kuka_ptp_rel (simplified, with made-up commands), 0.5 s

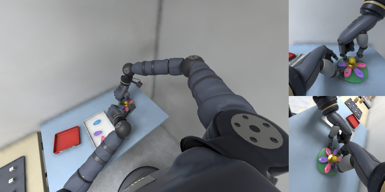R joints 81 41 -97 84 109 -62 -64, 535 -167 50, 3 -17 -98, -14 97 -18, 9, tips 15 31 124, 15 64 125, 7 44 63, -10 43 56, -22 42 51. L joints 26 2 -67 96 -33 -77 109, 517 -114 33, 50 -43 -75, -83 -48 -28, 20, tips 16 -21 125, 15 -70 125, 6 -43 75, -10 -40 66, -21 -39 60. Torso joints 720. Base. Camera 115 -43 589, 55 -36 -75, -54 -84 0

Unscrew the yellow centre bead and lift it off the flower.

R: PTP_REL {A1 0.54, A2 -11.91, A3 0.18, A4 -12.47, A5 -1.11, A6 -27.02, A7 -54.93}
R: GRIP(0.0)
L: PTP_REL {A1 0.09, A2 -0.10, A3 0.04, A4 0.17, A5 0.09, A6 -0.24, A7 -0.23}
L: GRIP(25.5)
L: SET_thumb({thumb_x -1.0, thumb_y -1.9, thumb_z -0.7})
SET_torso({t1 -1.8})
